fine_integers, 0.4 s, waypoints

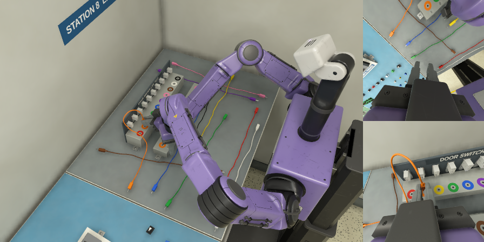R 657 -3 99, 83 -1 -56, -1 -100 0, 11. L 440 159 232, 0 0 -100, -76 -64 0, 21. Base. Camera 149 740 1149, 27 -59 -76, -91 -42 0
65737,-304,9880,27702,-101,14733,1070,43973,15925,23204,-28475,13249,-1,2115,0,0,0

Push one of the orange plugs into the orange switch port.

65658,-340,9166,27746,27,14752,0,43963,15953,23190,-28535,13230,-60,2115,7,0,0
